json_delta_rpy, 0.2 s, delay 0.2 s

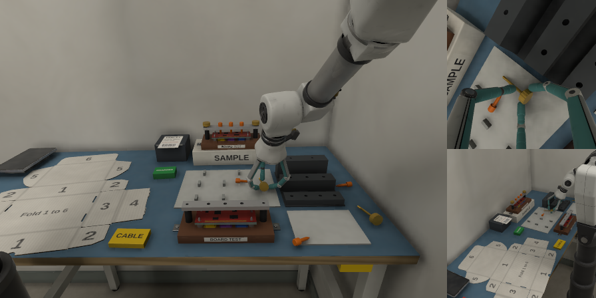R 449 -475 22, 42 7 -90, -89 -14 -43, 30, tips 0 -18 200, 20 11 200, -20 11 199. Base. Camera -218 -435 435, 91 11 -41, 10 -99 -4

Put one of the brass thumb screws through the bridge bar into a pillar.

{"arm": {"grip": 0.03, "thumb": {"thumb_x": 0.0, "thumb_y": 1.6, "thumb_z": 0.0}, "index": {"index_x": -1.0, "index_y": -0.5, "index_z": -0.2}, "middle": {"middle_x": 1.5, "middle_y": -0.5, "middle_z": -0.2}}}
